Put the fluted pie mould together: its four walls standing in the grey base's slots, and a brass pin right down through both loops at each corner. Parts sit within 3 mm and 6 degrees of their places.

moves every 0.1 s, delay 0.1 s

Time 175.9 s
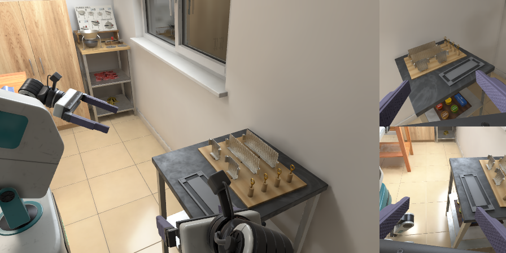C530 R503610348471561574595509530128e491625259 L435608451591542503503501400128e334637476

hold
R500498500 L500498500
R500494500e500494500 L500494500e500494500
R500488500e500488499 L500488500e498488499
R499483500e500482499 L500483500e498482499
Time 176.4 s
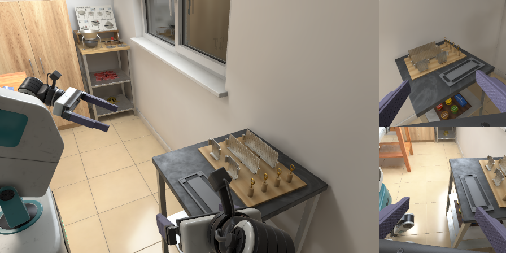C530 R503608348471561574595509530128e491624260 L435606451591542503503501400128e334636476

R500479500e500479500 L500479500e500479500
R500475500e501476502 L500474500e505477502
R500474500e501475502 L500473500e506476502
R500475500e500476501 L500476500e503477501
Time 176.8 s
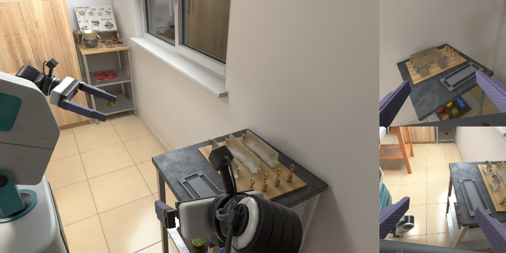C530 R503597348471561574595509530128e491614260 L435595451591542503502501400128e335627477

R500478500e500478501 L500479500e501479500
R500481500e500481500 L500481500e500481500
R500481500e500481500 L500480500e500481500
R500481500e500481500 L500481500e500481500
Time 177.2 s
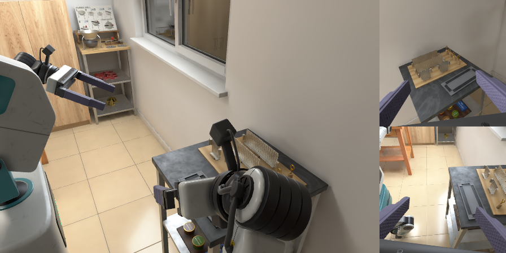C530 R503587348471561574595509530128e491602260 L435585451591542503503501400128e336615477

R500482500e500482500 L500482500e499482500
R500482500e500482500 L500482500e499481500
R500481500e500481500 L500481500e500481500
R500481500e500481500 L500481500e500481500
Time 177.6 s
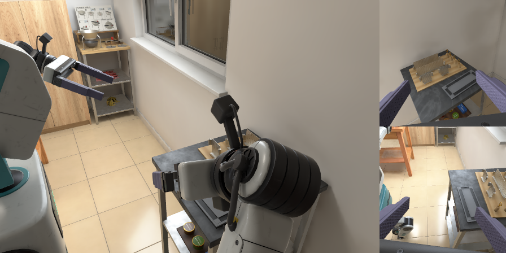C530 R503579348471561574595509530128e491596260 L435577451591542503503501400128e336609477

R500482500e500481500 L500482500e499481500
R500482500e500481500 L500481500e499481500
R500481500e500481500 L500481500e500481500
R500481500e500481500 L500482500e499481500
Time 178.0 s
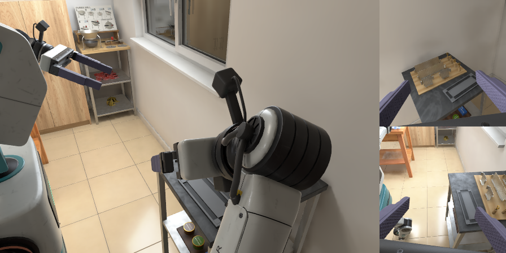C530 R503571348471561574595509530128e491588260 L435569451591542503503501400128e336601477

R500483500e500482498 L500484500e496482498
R500488500e499485496 L500488500e491484497
R500493500e499491497 L500493500e495490496
hold
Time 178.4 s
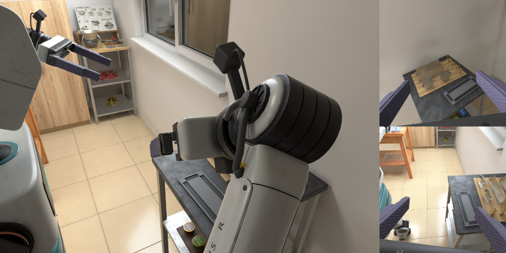C530 R503564348471561574595508530128e491580259 L435563451591542503503501400128e334593476

hold
hold
hold
hold
R500500500 B500500503
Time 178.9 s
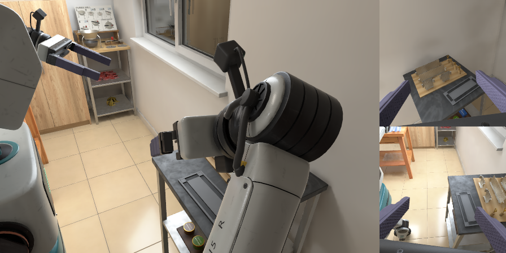C530 R503564348471561574595509530128e491579259 L435563451591542503503501400128e334592476

B500500510
R500500500 L500500500 B500500521
B500500532
R500500501 L499500501 B500500543
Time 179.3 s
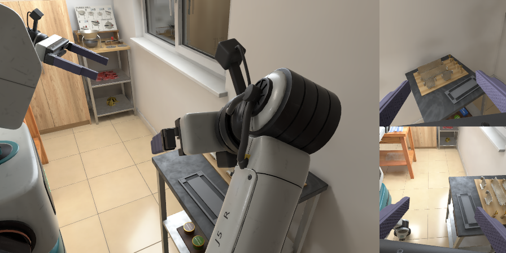C530 R503564352469561573594509533128e493579263 L432563453591542506506501400128e330592474

B500500552
B500500560
R499500501 L499500500 B500500566
B500500571
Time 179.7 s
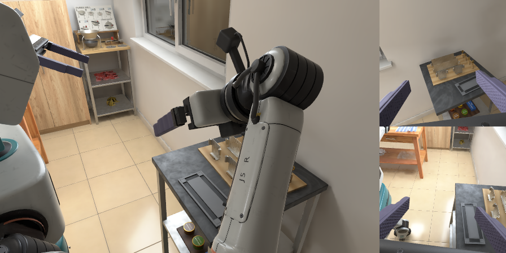C530 R500564373456561566587509549128e509579287 L412563459588542522524501403128e304592460

B500500574
B500500576
B500500577
R500499500 B500500576
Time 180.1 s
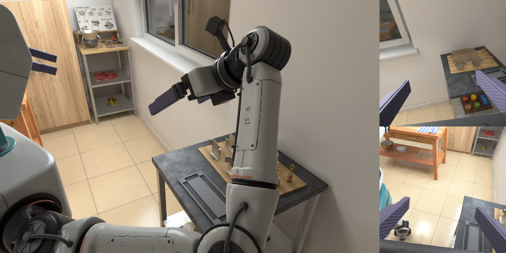C530 R493565395444561556575509566128e518579309 L389563462582542539543501410128e286592443

B500500572
B500500567
B500500561
B500500554
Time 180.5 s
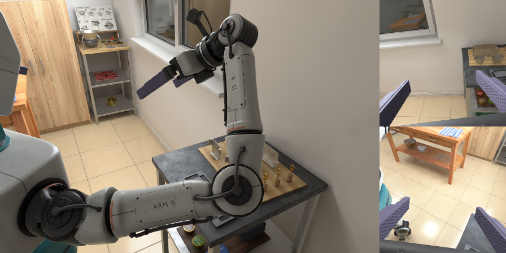C530 R479564418433561542558509581128e523579339 L363563460571542557562501421128e267592419

B500500545
R501500499 L501500500 B500500535
B500500524
B500500513
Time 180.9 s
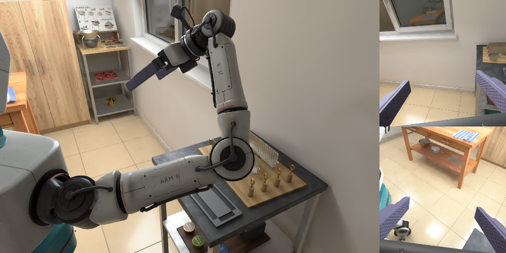C530 R468564430428561532546509588128e523579359 L348563455562542566572501431128e258592401

R501500500 L501500500 B502500504
B509500500
L501500501 B519500499
B529500500
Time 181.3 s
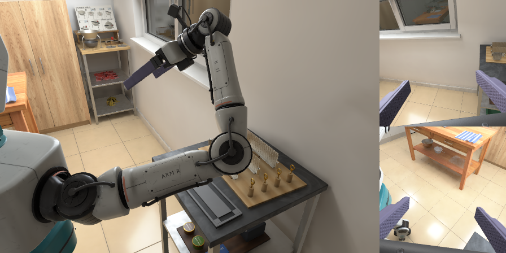C530 R467564433427561531544508589128e523579363 L346562455561541568574501433128e258592400

B539500500
B547500500
B554500500
B559500500
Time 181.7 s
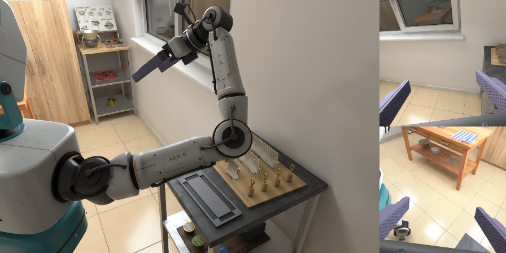C530 R470564449427561531545508589128e526579379 L349563471561542568574501433128e261592416

B563500500
B566500500
R500500500 B566500500
B565500500
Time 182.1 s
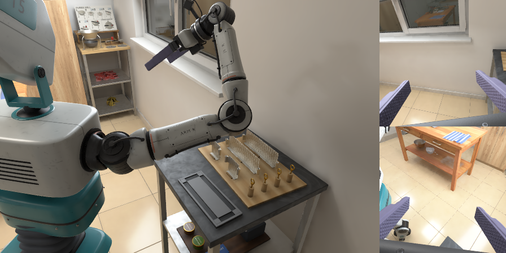C530 R476564476427561531544508589128e531579406 L355563499561542568574501433128e266592443

R500500499 B562500500
B558500499
B552500499
B544500500
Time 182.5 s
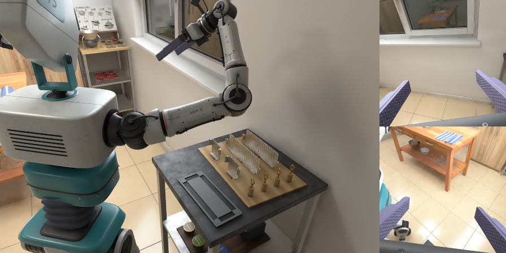C530 R481564504427561530544509589128e537579433 L360563527561542567574501433128e272592471

B535500500
B526500500
B517500500
B507500499
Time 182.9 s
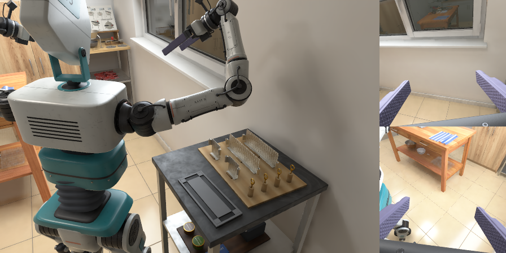C530 R485565520427561530544509589128e540579449 L364563543561542567574501432128e275592487

B501500492
B499500478
L501500500 B500500462
R502501500 B500500448
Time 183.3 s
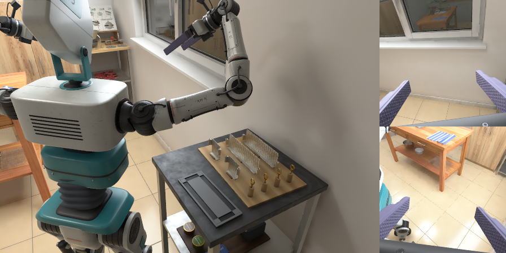C530 R487564518428561533547508588128e541579447 L367563545563542566572501430128e277592492

B500500439
B500500433
R500499499 L500499499 B501500431
B501500434
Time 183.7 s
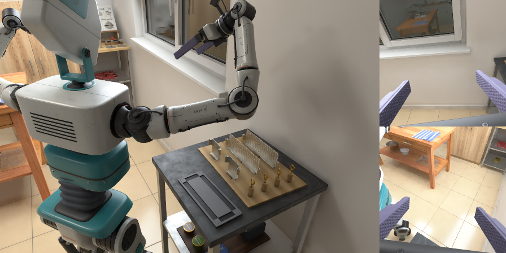C530 R503564499436561547564508576128e539580415 L391563551575542551556501417128e294592521

B500500441
B500500451
B500500463
R499500501 B500500479
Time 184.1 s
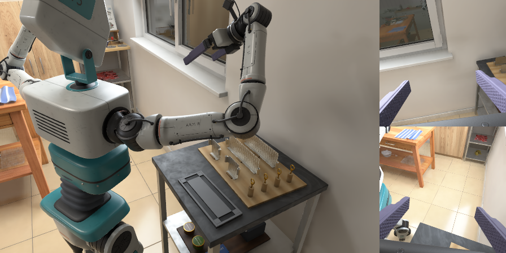C530 R512564483444561557576508565128e535580397 L409563551582542539542501409128e306592535

L499501501
R499500502
hold
L500500500
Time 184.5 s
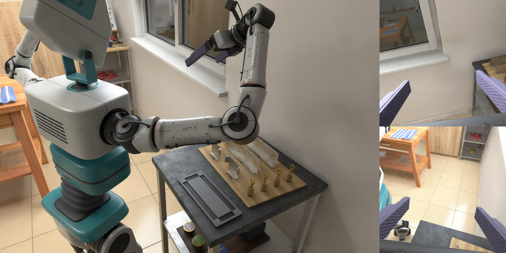C530 R513564480447561558578508562128e534579393 L413563551584542536539501408128e309592538

hold
hold
hold
R509506507500501500492
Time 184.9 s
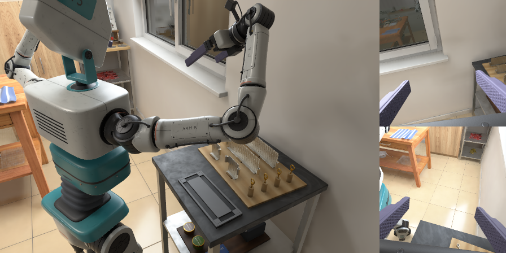C530 R513564480447561558578509562128e534579393 L413563551584542536539501408128e309592538

R520513515500503500475
R531521523499504500500
R539528528499505499460
R542534528499506498474
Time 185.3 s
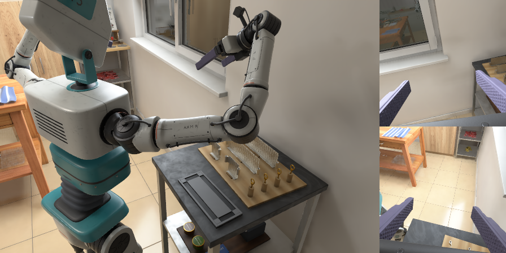C530 R523571487449562560580509559103e535580396 L413563551584542536539501408128e309592538

R542538525498506497480
R542541522497506497500
R541544519497505496484e502505510
R539546515496505495500
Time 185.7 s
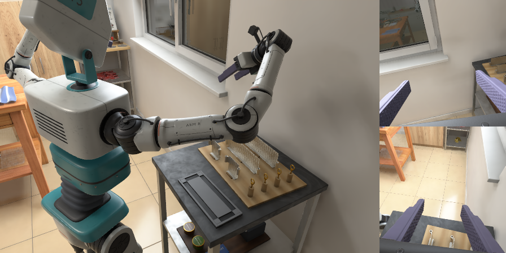C530 R542588498456565562585508552062e537584402 L413563551584542536539501408128e309592538

R538548511495505495485
R537550507494505494500
R536551504494504494489
R534553499493503494500
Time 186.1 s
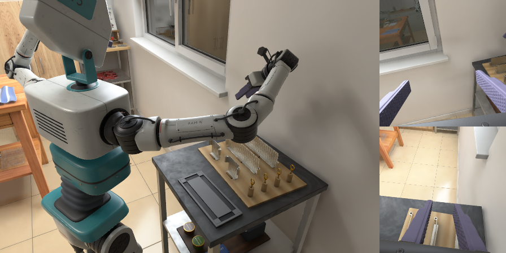C530 R558610502465573559589505546032e538587407 L413563551584542536539501408128e309592538

R533554496493503493500
R531554492492502493500
R528552489491501493500
R524545489492501494500
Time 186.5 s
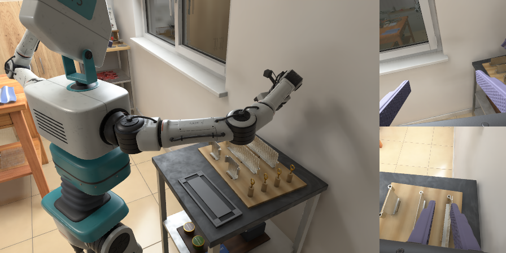C530 R572634500474582550590503543030e538592412 L413563551584542536539501408128e309592538

R519537490494501495500
R513525492496500496500
R508515495497500498500
R504507497
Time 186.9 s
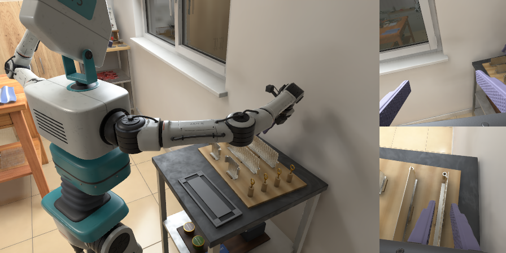C530 R580648496479588543591500543030e538596416 L413563551584542536539501408128e309592538

hold
hold
hold
R500510502500500499497
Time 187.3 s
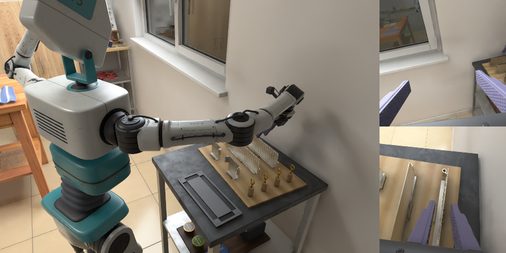C530 R580650495480588542591500542030e538596416 L413563551584542536539501408128e309592538

R500521503500500499491
R500526502e501507501
R500524501500500500488e501506502
R500518500
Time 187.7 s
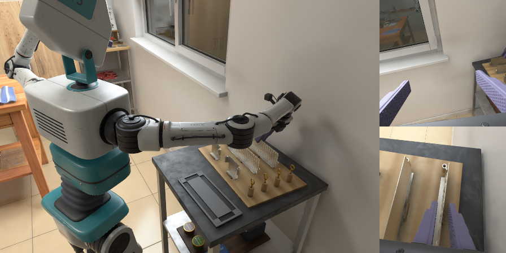C530 R580658496480589542591500542018e538598416 L413563552584542536539501408128e309592538

R500513500
hold
hold
R500500501
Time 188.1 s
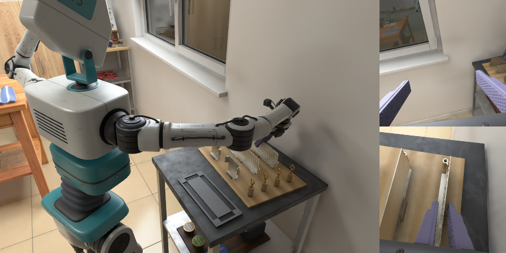C530 R580663496480588542591500542018e538600416 L413563551584542536539501408128e309592538

R500500501500500500482
R500500500
hold
hold
hold
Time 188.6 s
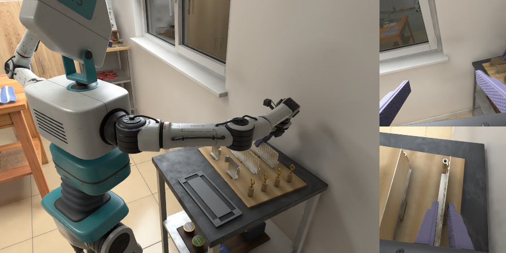C530 R580663496480588542591500542018e538601416 L413563551584542536539501408128e309592538

hold
hold
hold
R500487500
R500473500
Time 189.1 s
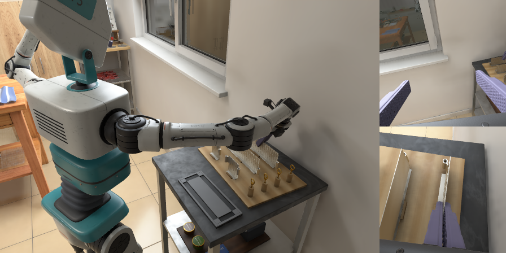C530 R580663496480589542591500542003e538601416 L413563551584542536539501408128e309592538

R497459498
R492453493
R482461482501499501500
R472475472
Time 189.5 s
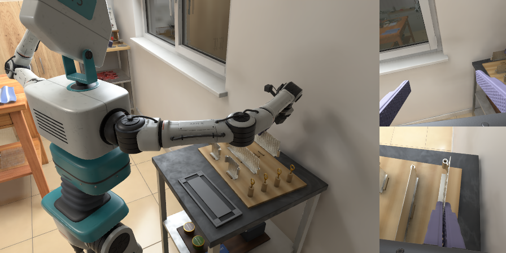C530 R576644492481588542590500543003e538594409 L413563552584542536539501408128e309592538

R466488466500499501500
R463496464500498501500
R462500463
R462500463500498501500
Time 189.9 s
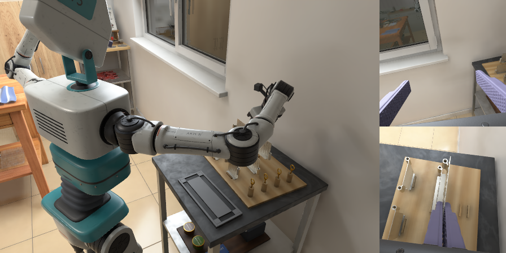C530 R561641477480588542590499544003e534595386 L413563552584542535539501408128e309592538

R462500463500497501500
R463500463
R463500463499498501500
R462499464499498501500
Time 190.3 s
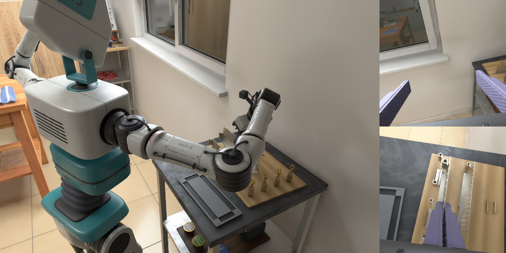C530 R547641463480588542589499546003e527597372 L413563552584542535539501408128e309592538

R462499464500498501500e472510465 Le500500501
R462500463500498501500
R463500463
R463501463499498502500
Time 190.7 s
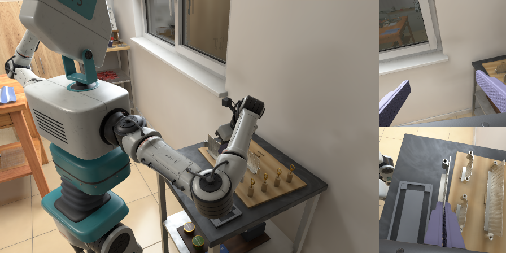C530 R528641445479588541588499548003e510602352 L413563551584542535539501408128e309592538

R463502464e461512473
R464506466500498501500e457514475
R471517472e459512481
R479529479499498501500e464508484
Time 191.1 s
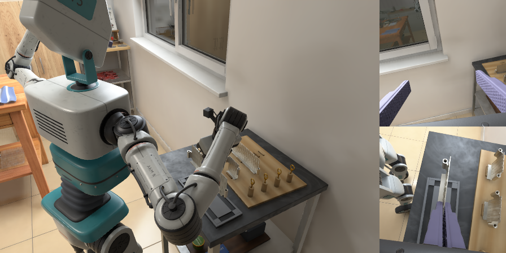C530 R515643432478588541587499550003e496606343 L413563551584542536539501408128e309592538

R489535488e476505491
R496534496
R499525499500500500500
R500515499
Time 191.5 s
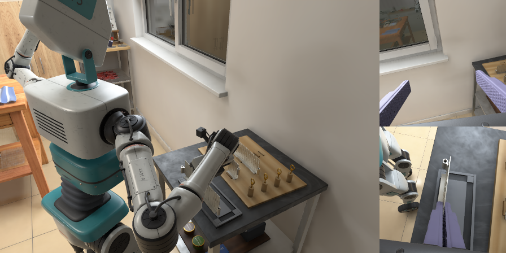C530 R510658428476588540586500551003e485609339 L413563551584542536539501408128e309592538

R500507499
hold
hold
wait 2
R500500500
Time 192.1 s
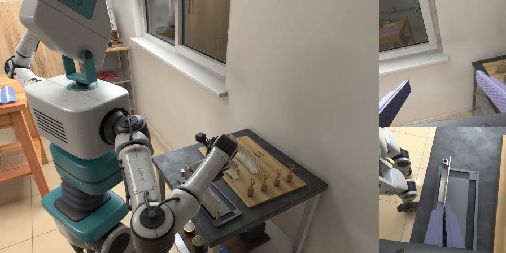C530 R510661427476588540586500551003e484608338 L413563551584542536539501408128e309592538

R499502499
R499503499
R499504499
R500506500
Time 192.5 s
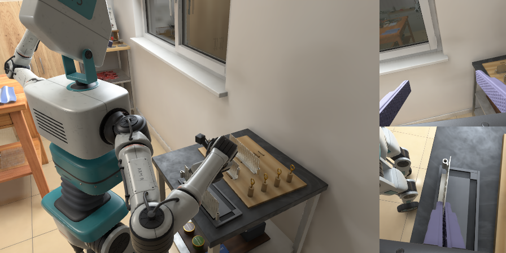C530 R510662427476588540586500551003e483608338 L413563551584542536539501408128e309592538

R500507500
hold
hold
hold
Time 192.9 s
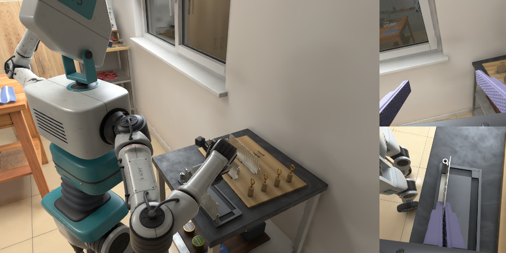C530 R510665427476588540586500551003e483608338 L413563551584542536539501408128e309592538

R500500500500500500519
hold
hold
hold
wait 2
